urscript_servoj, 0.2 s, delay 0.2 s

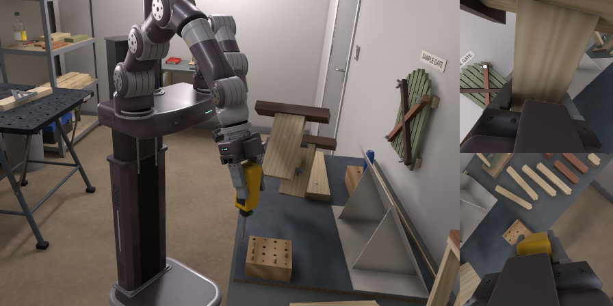R joints 15 38 3 91 6 26 -12, 587 -321 1137, 39 -5 -92, -15 -99 0, 46. L joints -32 31 86 52 43 -86 -59, 531 75 1065, 98 19 8, 18 -60 -78, 74. Torso joints 852. Base. Camera 983 -997 1572, -51 76 -41, 81 58 6
servoj([0.2642, 0.6620, 0.0462, 1.5873, 0.1115, 0.4462, -0.2034]) # right
rq_move(130) # right
servoj([-0.5530, 0.5399, 1.5039, 0.9026, 0.7423, -1.5056, -1.0259]) # left
rq_move(54) # left
set_torso([0.852])
set_base([0.000, 0.000, 0.0000])

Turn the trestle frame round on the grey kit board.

servoj([0.2632, 0.6492, 0.0645, 1.5821, 0.1098, 0.4446, -0.2019]) # right
rq_move(157) # right
servoj([-0.4778, 0.4814, 1.4902, 1.0415, 0.4690, -1.5565, -0.5745]) # left
rq_move(81) # left
set_base([0.000, 0.000, -0.0002])
